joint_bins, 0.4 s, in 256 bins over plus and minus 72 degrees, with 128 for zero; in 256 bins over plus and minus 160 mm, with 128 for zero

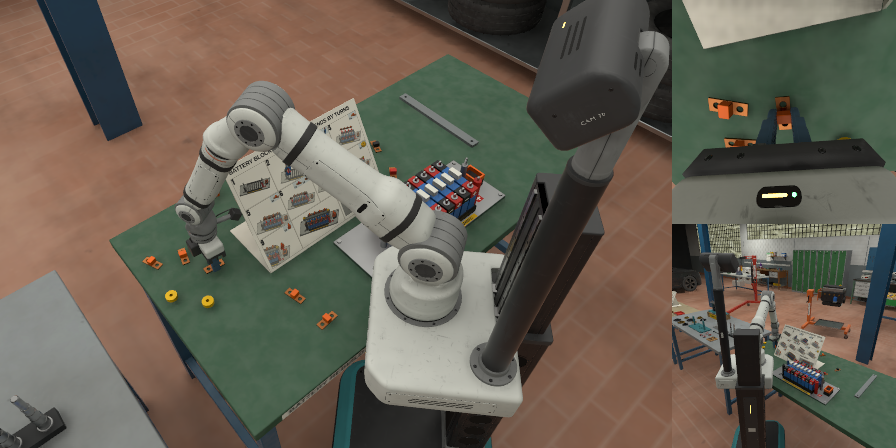R joints 14 51 101 0 28 124, 587 -130 15, 0 0 -100, -67 74 0, 19. Torso joints 593. Base. Camera 167 630 1117, 8 -64 -76, -99 -11 -1

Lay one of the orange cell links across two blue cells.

128 115 133 128 136 128 23 128 128 128 128
